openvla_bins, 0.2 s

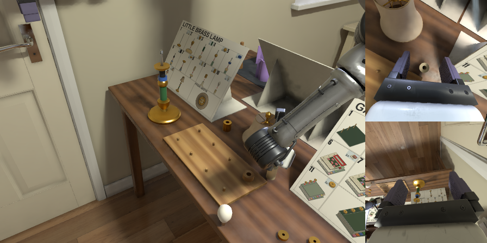R -447 -318 781, 0 80 59, -53 -50 68, 94. L 268 93 762, 46 19 87, 79 36 -49, 67. Base. Camera 615, 0 -81 -59

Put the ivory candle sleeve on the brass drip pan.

128 128 128 128 128 128 255 129 133 131 130 129 128 183 128 128 128
